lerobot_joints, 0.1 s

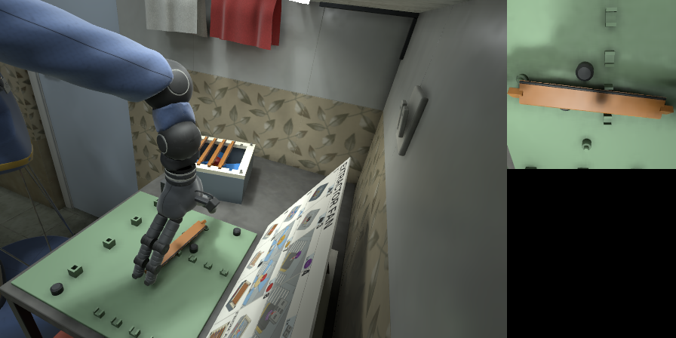R joints 25 123 -48 108 -62 23 -109, 370 -843 34, 2 3 -100, -92 -39 -3, 152, tips 0 -119 157, 15 118 160, -15 119 160. Torso joints 532. Base. Camera 143 -1279 521, 60 62 -50, 76 -65 11
{"j1.pos": 25.2, "j2.pos": 122.9, "j3.pos": -47.7, "j4.pos": 108.0, "j5.pos": -61.8, "j6.pos": 23.5, "j7.pos": -109.1, "grip.pos": 100, "thumb_x.pos": 0.0, "thumb_y.pos": -118.9, "thumb_z.pos": 156.6, "index_x.pos": 15.2, "index_y.pos": 117.8, "index_z.pos": 160.4, "middle_x.pos": -15.2, "middle_y.pos": 119.2, "middle_z.pos": 159.7, "t1.pos": 531.7, "forward.pos": 0.0, "left.pos": 0.0, "turn_left.pos": 0.0}

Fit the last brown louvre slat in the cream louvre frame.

{"j1.pos": 24.7, "j2.pos": 122.3, "j3.pos": -47.9, "j4.pos": 108.1, "j5.pos": -61.6, "j6.pos": 22.5, "j7.pos": -108.8, "grip.pos": 100, "thumb_x.pos": 0.0, "thumb_y.pos": -119.2, "thumb_z.pos": 156.2, "index_x.pos": 15.2, "index_y.pos": 118.5, "index_z.pos": 159.8, "middle_x.pos": -15.2, "middle_y.pos": 119.1, "middle_z.pos": 159.8, "t1.pos": 531.8, "forward.pos": 0.0, "left.pos": 0.0, "turn_left.pos": 0.0}
